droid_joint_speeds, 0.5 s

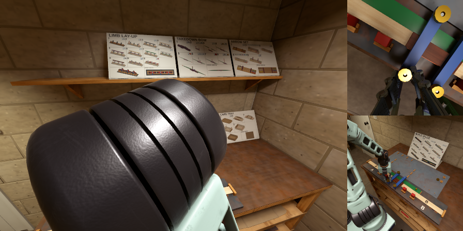R joints -76 17 -45 133 20 36 151, 306 192 88, 0 0 -100, 71 -71 0, 27. Torso joints 419. Base. Camera 10 114 691, 90 -21 -39, -23 -97 0

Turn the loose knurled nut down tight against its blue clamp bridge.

[-0.43, 0.19, -0.51, 0.00, 0.39, 0.11, 0.65, 0.88, 0.000, 0.000, 0.000, 0.000]
